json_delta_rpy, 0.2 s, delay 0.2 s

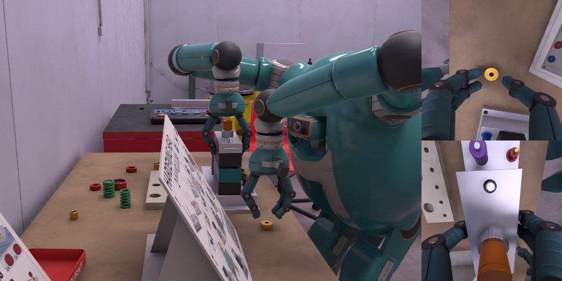R 382 -14 141, -3 -1 -100, -94 33 3, 49, tips 0 -33 145, 12 33 147, -12 33 146. L 378 182 45, -1 0 -100, 98 -19 -1, 31, tips 0 25 145, 12 -24 146, -12 -23 146. Base. Camera 876 960 414, -41 -89 -22, -91 41 1

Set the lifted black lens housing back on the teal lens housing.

{"right": {"position": {"x": -0.8, "y": -0.3, "z": -3.8}, "grip": 0.27, "thumb": {"thumb_x": 0.0, "thumb_y": -19.1, "thumb_z": 12.0}, "index": {"index_x": 0.0, "index_y": 15.6, "index_z": 7.5}, "middle": {"middle_x": 0.0, "middle_y": 16.1, "middle_z": 8.0}}}
